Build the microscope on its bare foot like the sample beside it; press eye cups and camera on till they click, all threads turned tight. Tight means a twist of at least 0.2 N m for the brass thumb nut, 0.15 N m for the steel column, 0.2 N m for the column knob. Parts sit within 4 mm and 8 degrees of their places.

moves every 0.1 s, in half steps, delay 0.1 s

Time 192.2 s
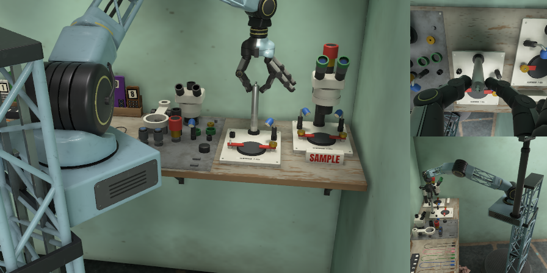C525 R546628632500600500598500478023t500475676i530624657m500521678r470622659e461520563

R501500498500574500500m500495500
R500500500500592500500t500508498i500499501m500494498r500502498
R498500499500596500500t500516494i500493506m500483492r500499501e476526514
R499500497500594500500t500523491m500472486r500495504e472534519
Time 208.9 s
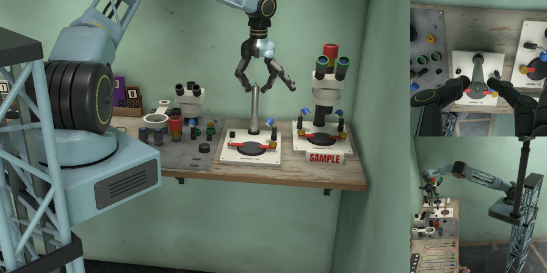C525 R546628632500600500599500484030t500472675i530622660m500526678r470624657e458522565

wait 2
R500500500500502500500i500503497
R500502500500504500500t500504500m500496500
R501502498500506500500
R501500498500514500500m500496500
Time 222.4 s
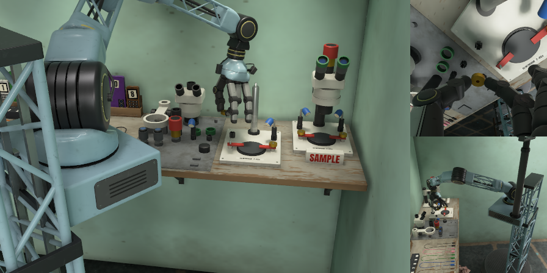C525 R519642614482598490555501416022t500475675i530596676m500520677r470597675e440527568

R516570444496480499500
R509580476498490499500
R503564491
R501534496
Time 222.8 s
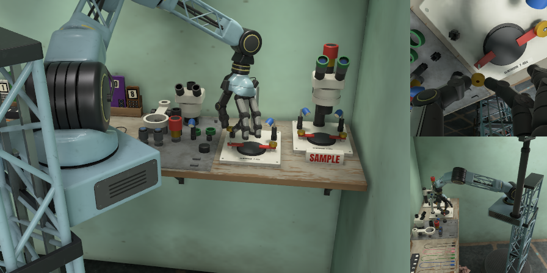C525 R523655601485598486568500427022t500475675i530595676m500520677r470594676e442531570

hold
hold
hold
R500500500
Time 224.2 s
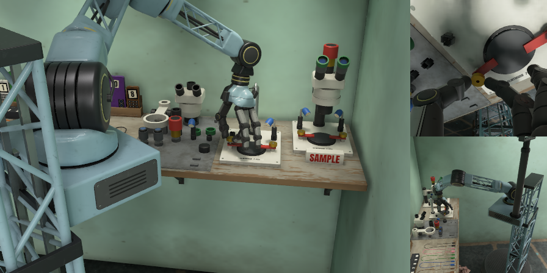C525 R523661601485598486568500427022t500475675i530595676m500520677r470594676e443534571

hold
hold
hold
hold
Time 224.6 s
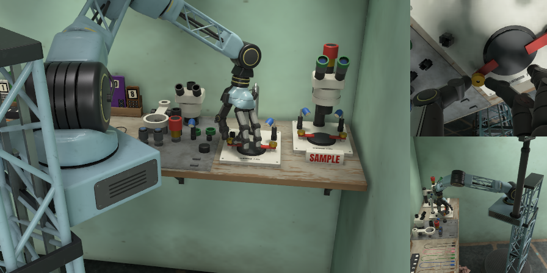C525 R523662601485598486568500427025t500474676i530595676m500522678r470594676e443534571

Rt500505499m500493498
Rt500499500m500499500
Rm500501500
Rt500499500
Rt500499500
Rt500499500i500502499m500501500r500502499
Rt500496500i500504498m500504500r500504498
Rm500505500
Ri500508496r500509496
Rt500499500i500517490m500502500r500513493
Ri500519488r500520488
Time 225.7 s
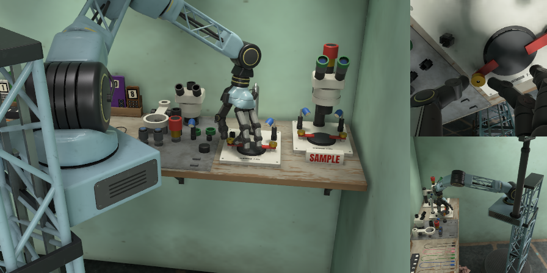C525 R523662601485598486568500427034t500470676i530601673m500528678r470601673e443534571

Ri500517488r500518488
R501492498i500511492r500513490
R501478498i500507494r500507494
R500454500502496501500i500504497r500504497
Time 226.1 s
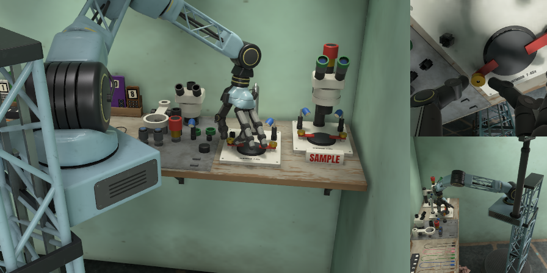C525 R523661601485598486568500427034t500470676i530622659m500528678r470621660e442533570

R500430500503492499500i500502498r500503498
R500424500505480498500
R498440499507466494500e468454482
R498474499512450491500i500504496
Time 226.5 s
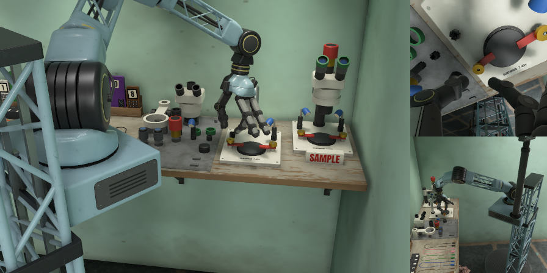C525 R523648601488598487575501433034t500470676i530621660m500528678r470625657e439523567

R496508499517438489500i500505496
R499530497519436490500
R500540496518442492500
R499540497513458494500i500501499
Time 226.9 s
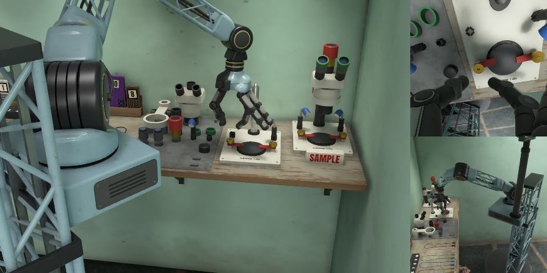C525 R523649601497600494593501464034t500470676i530624658m500528678r470625657e436518564

R501534498507478498500
R501524498
hold
R497502501500500500500
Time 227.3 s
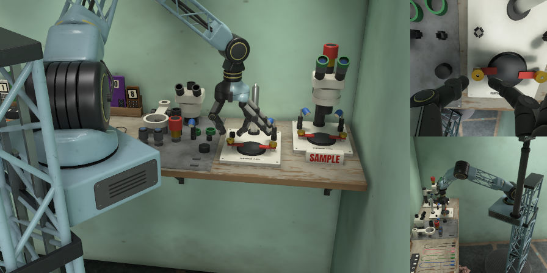C525 R523656601500600499599500483035t500470676i530625657m500528678r470625657e439517564

hold
hold
R500514500
R500526500501500498500
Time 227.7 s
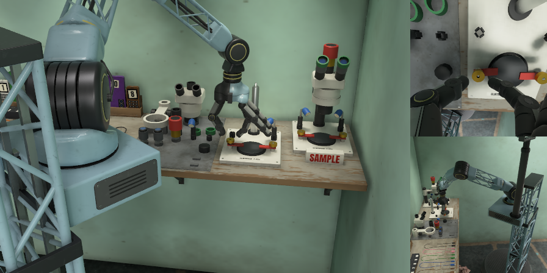C525 R523656601500600499599500483035t500470676i530625657m500528678r470625657e439517564

R502532501
R503526499e499518508
R501516498
hold
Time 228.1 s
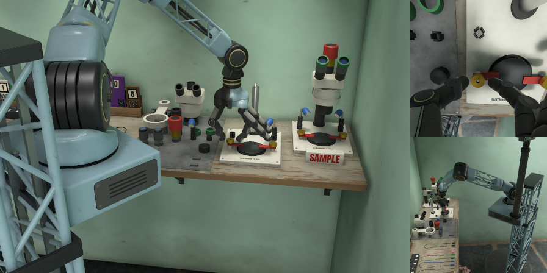C525 R523662601501600500599499484035t500470676i530625657m500528678r470625657e440520565

hold
hold
R500500500500502500500t500503500m500496500
R500500500500504500500t500505500m500494500
R500500500500506500500
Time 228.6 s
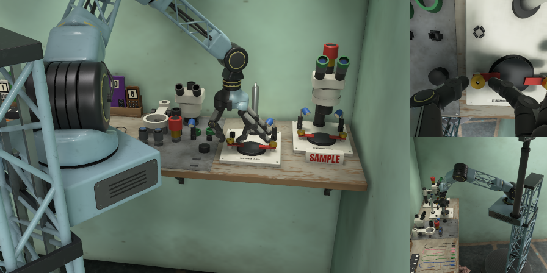C525 R523663601501600500598499483032t500471676i530625657m500526678r470625657e439521566

R501498498500514500500t500505500m500494499
R501498498500542500500t500500501m500494500
R501500498500572500500t500501500m500498500
R500500500500590500500t500505498i500498502m500494498r500499501
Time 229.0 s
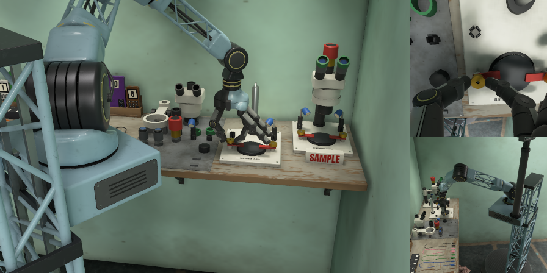C525 R523662601500600500595499470024t500474676i530625657m500521678r470625657e438522566

R500500500500594500500t500509497i500494505m500489496r500495505
R500500500500594500500t500511496i500493506m500486494r500491508e468532512
R500500500500594500500i500493506r500491507
R500500500501592498500t500511497i500492506m500485495r500492506
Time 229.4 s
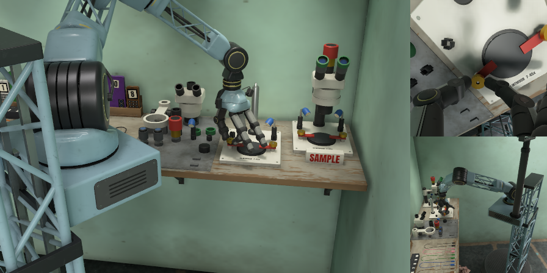C525 R523662601500600500552500415021t500475676i530619662m500520678r470619662e432529569

R500498500501590498500t500510497i500492506m500485495r500492506
R500498500500590500500i500492506r500492505
R500500500500590500500i500492505r500492505
R500500500500590500500e476530506
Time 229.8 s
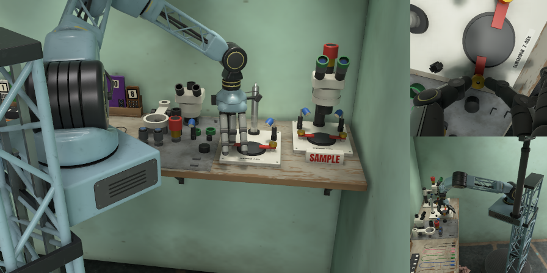C525 R522662601500600500491500400021t500476676i530611669m500520678r470608670e428534570

R500498500500590500500i500497502r500493504
R500500500500590500500i500496502
R500498500500588500500
R500498500501588498500i500498501m500484494r500497502
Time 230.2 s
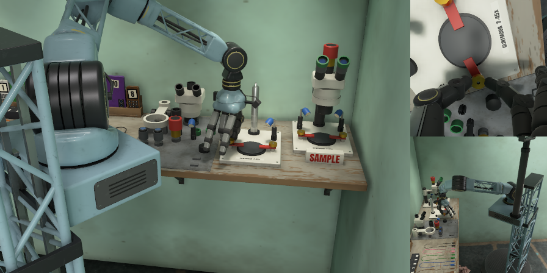C525 R522662601500600499434500425021t500476676i530604673m500520678r470601674e424539571

R500500500501590498500i500497501r500497501
R500500500500590500500
R500498500500590500500i500496502r500499500e488524504
R500498500500582500500i500496502r500498501
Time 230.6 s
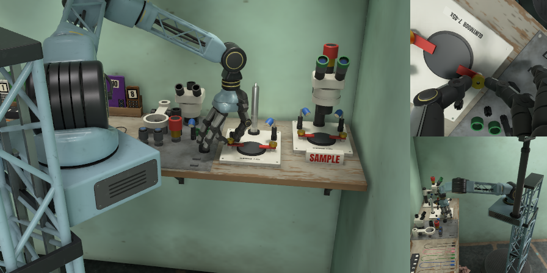C525 R522662601501600500405501470021t500476676i530600674m500520678r470598675e422542572

R500500500500550500500
R500498500500520500500
R500498500
Ri500498501r500499500
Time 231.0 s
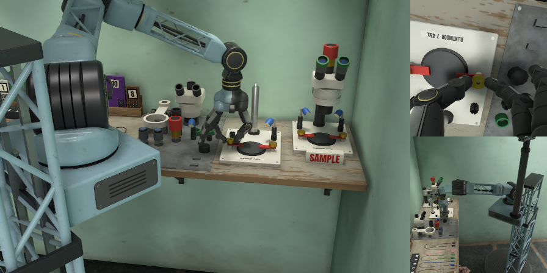C525 R522662601501600499400501508021t500476676i530597676m500520678r470596676e421545572

Rm500485495
R500498500502498501500t500504499i500499500m500493498
Rt500499500i500501499m500499500r500501500
R500498500500476500500m500501500
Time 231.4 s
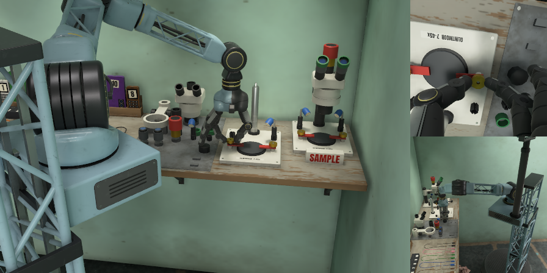C525 R522662601500600500400501508021t500476676i530595676m500520678r470595676e421545572

R501498498500442500500t500499500
R501498498500418500500m500501500e505486498
R501498496500410500500t500499500m500501500
R501500498500408500500t500496499m500504499
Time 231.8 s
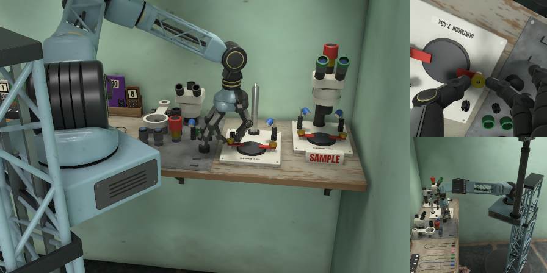C525 R522662601500600500403500475025t500474676i530596675m500522679r470596676e422542572

R500500500500408500500t500495499m500504499
R503500499500410500500m500503500
R501500498500410500500t500499500i500513493m500502500r500514492
R500498500500410500500t500501500i500520488r500517490e512480496
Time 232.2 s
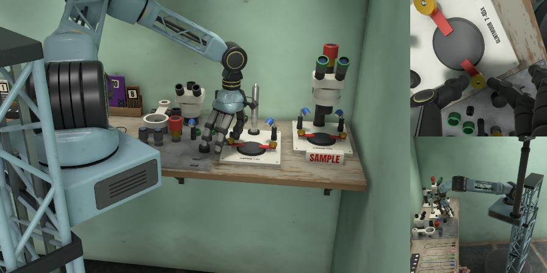C525 R522662601501600500437500422033t500470675i530596675m500526678r470596676e425538571

R500498500500410500500i500520488r500516490
R500500500500410500500i500514490r500515489
R503500499500410500500i500509493r500513490
R503498499500408500500i500505496
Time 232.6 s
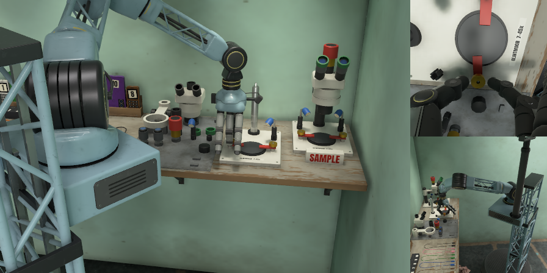C525 R522662601501600500495500400033t500470675i530619662m500527678r470615665e428533570

R500500500500408500500r500505496
R500500500500410500500e520476492
R502500501500408500500i500502498
R500498500500406500500
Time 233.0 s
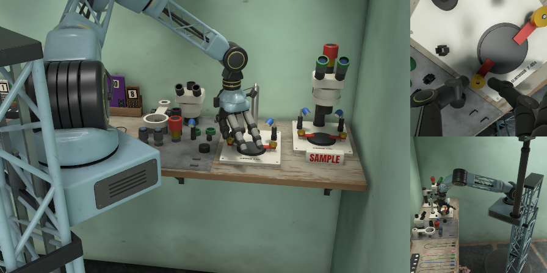C525 R523662601501600500556499417033t500471675i530623658m500527678r470625657e432528569

R502498501500406500500
R501502498499408502500e565442475
R499502502499430502500e572440471
R502498501500464500500
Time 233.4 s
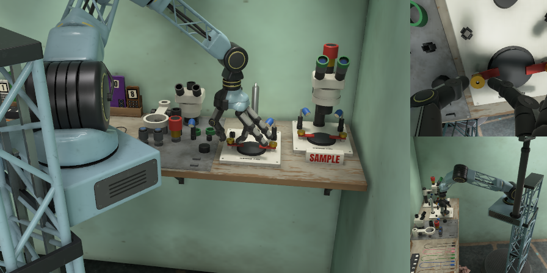C525 R523663601501600499597499475033t500471675i530625657m500527678r470625657e444517564

hold
Rt500501501
hold
hold
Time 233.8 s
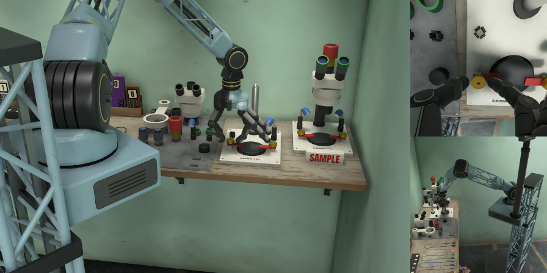C525 R523663601501600499599499484033t500471676i530625657m500527678r470625657e445516563

hold
R500500500500502500500t500504500m500496500
R500500500500504500500t500506500m500495500
R500498500500506500500m500495500
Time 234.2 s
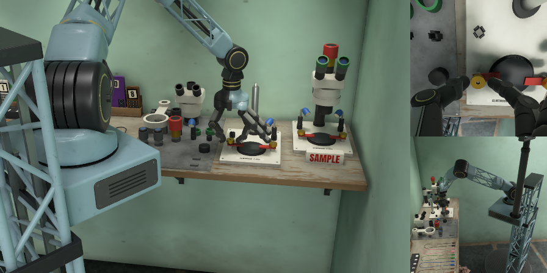C525 R523663601501600499599499483031t500472676i530625657m500526678r470625657e445516563

R500498500500514500500t500500499m500495500
R503500499500544500500m500499500
R501500498500576500500t500506498i500499501m500495498e467528514
R498500499500594500500t500511497i500493506m500490496r500496504e455538518
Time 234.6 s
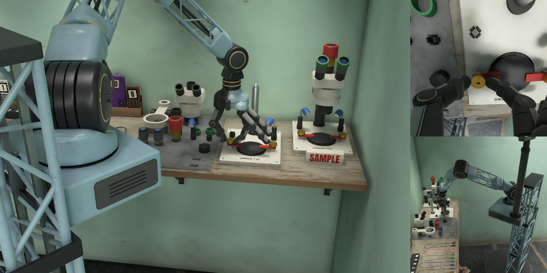C525 R523662601501600499595499470026t500473676i530625657m500522678r470625657e444517564

R498500499501594498500t500513497m500486495r500491507
R501500498501594498500i500492506r500491507
R501500498500594500500i500492506r500492506
R501500498500594500500i500492506r500492506
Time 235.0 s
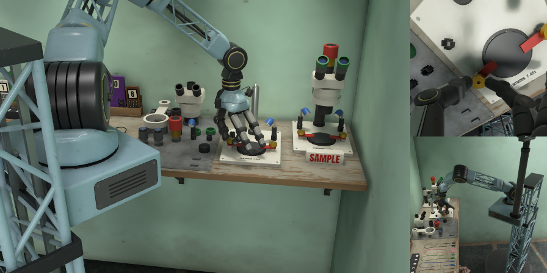C525 R522662601501600500557499418021t500477676i530618663m500521678r470617663e436523567

R501500498500592500500i500492505r500492505
R501500498500592500500i500492505r500492505e472534511
R500500500500592500500i500492505r500492505
R500500500500590500500i500492505r500492505
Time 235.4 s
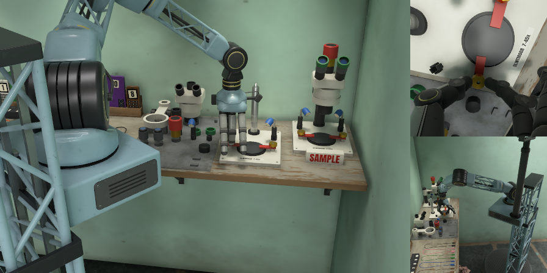C525 R522662601500600500488500401021t500476676i530607670m500521678r470607670e430531570

R498500499500590500500i500492504r500493504
R498500499500588500500
R498500499500588500500
R500500500500590500500i500496502r500498501
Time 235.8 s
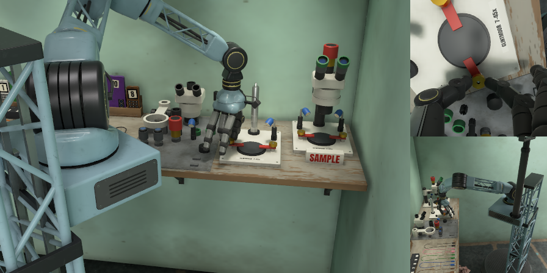C525 R522662601500600500432500426021t500477676i530598675m500521678r470599675e426535571

R500500500500590500500
R500500500500590500500e481528506
R498500499500588500500
R498500499500576500500
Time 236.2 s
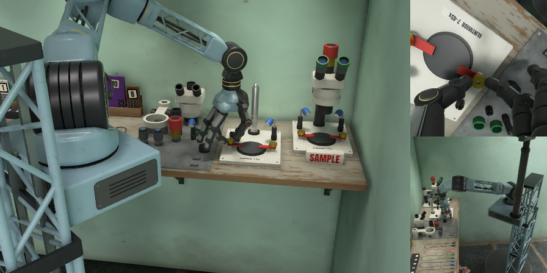C525 R522662601501600500404501473021t500477676i530595676m500521678r470598675e424539571

R499500502500544500500
R500500500500516500500
hold
hold
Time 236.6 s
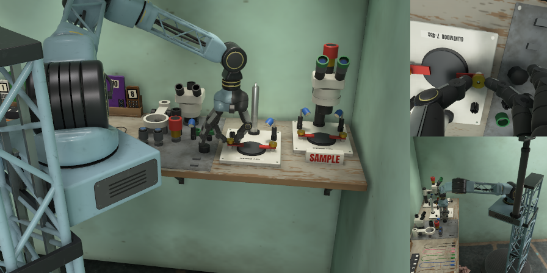C525 R522662601501600500400501508021t500477676i530594677m500521678r470598675e422542572

R500500500500498500500t500507498m500490497r500499500
R500500500500492500500t500503499m500496499
R498498499500462500500t500499500m500501500r500501500
R498498499500430500500r500501500
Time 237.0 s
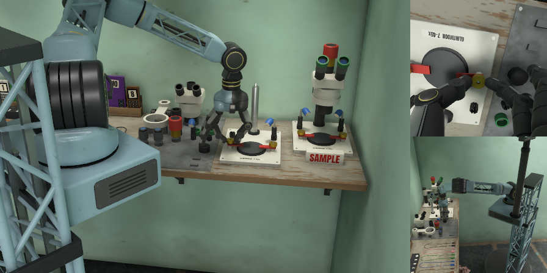C525 R522662601501600500400501498023t500475676i530594677m500522678r470597675e423541572

R500498500500412500500
R501498498500410500500t500500499m500501500e512482496
R501498498500410500500t500498500m500502500
R500500500500410500500t500496500m500504500
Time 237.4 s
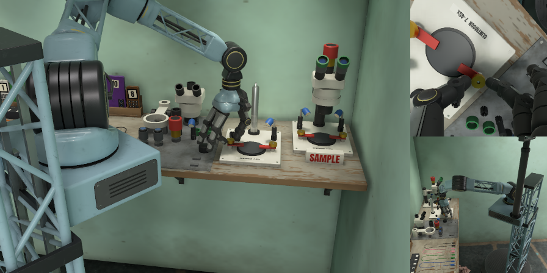C525 R522662601501600500419501441027t500474676i530594677m500523678r470598675e425537571

R500500500500408500500
R503500499498408499500i500509496m500502500r500507496
R501498498500410500500i500517491r500515491
R501498498500410500500t500500499i500517490r500516490
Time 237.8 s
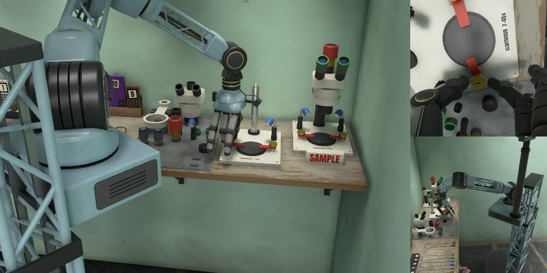C525 R522662601501600500471500404033t500471676i530603673m500526678r470604672e429531570

R501500498499410502500t500501500i500514490r500515490e519478494
R502500501500410500500i500513490r500512491
R502500501500408500500i500512491r500509492
R500498500500406500500r500506495
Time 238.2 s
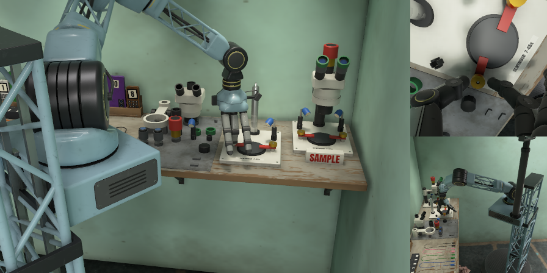C525 R522662601501600500533500406032t500471676i530620661m500526678r470621660e433526568

R503498499500406500500r500504496
R500500500500406500500i500501499e537466486
R500500500500406500500e553454479
R500500500500404500500r500504496
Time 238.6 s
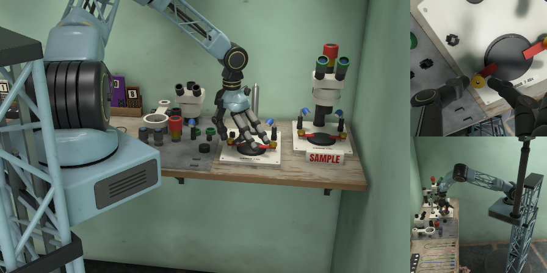C525 R523662601501600500579499439032t500471676i530624658m500526678r470621660e438521566

R502500501500414500500
R499500502500446500500
hold
hold
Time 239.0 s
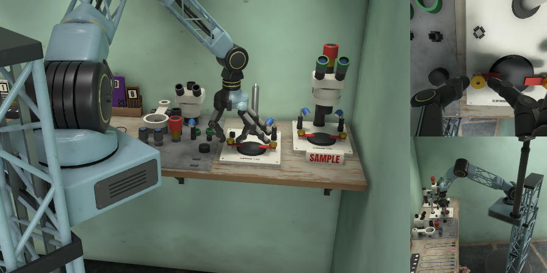C525 R522662601501600500599499484032t500471676i530624657m500526678r470621660e447514562

hold
R501502498t500502500m500499500r500503497
R501502498500504500500t500505500m500496500
R501502498500506500500t500506500m500495500
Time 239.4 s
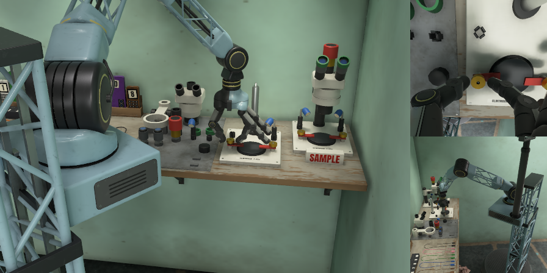C525 R523663601501600500599499483029t500473676i530624657m500525678r470621661e447514563

R500500500500514500500t500502500m500495500r500504496
R502500501500544500500t500500499m500495500
R503500499500576500500t500504498m500496498r500504496
R498500499500594500500t500509497i500495504m500492497r500501499e457536518
